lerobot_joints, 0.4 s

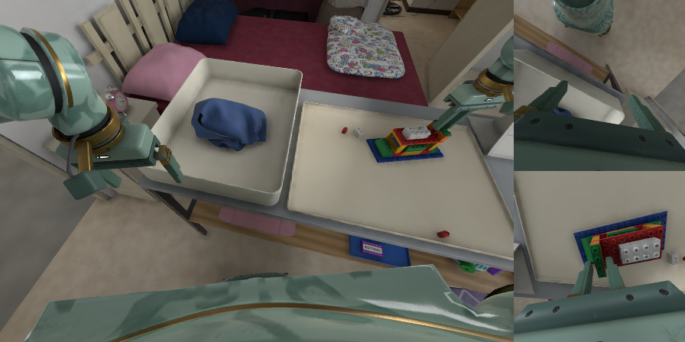R joints -60 119 42 57 139 -82 10, 520 -591 108, 0 -1 -100, -2 100 -1, 25. L joints 95 53 -76 138 137 -123 127, 357 193 195, 0 0 -100, 0 100 0, 110. Torso joints 253. Base. Camera 170 -6 511, 51 -4 -86, -8 -100 0
{"right_j1.pos": -59.5, "right_j2.pos": 119.0, "right_j3.pos": 41.7, "right_j4.pos": 57.4, "right_j5.pos": 139.2, "right_j6.pos": -82.2, "right_j7.pos": 10.3, "right_grip.pos": 23, "left_j1.pos": 95.5, "left_j2.pos": 52.8, "left_j3.pos": -75.9, "left_j4.pos": 137.6, "left_j5.pos": 137.1, "left_j6.pos": -122.8, "left_j7.pos": 127.4, "left_grip.pos": 100, "t1.pos": 252.9, "forward.pos": 0.0, "left.pos": 0.0, "turn_left.pos": 0.0}

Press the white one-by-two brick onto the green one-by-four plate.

{"right_j1.pos": -58.3, "right_j2.pos": 118.9, "right_j3.pos": 41.4, "right_j4.pos": 58.0, "right_j5.pos": 139.2, "right_j6.pos": -83.4, "right_j7.pos": 11.1, "right_grip.pos": 23, "left_j1.pos": 95.4, "left_j2.pos": 52.8, "left_j3.pos": -75.8, "left_j4.pos": 137.7, "left_j5.pos": 137.1, "left_j6.pos": -122.8, "left_j7.pos": 127.3, "left_grip.pos": 100, "t1.pos": 253.0, "forward.pos": 0.0, "left.pos": -0.1, "turn_left.pos": 0.0}
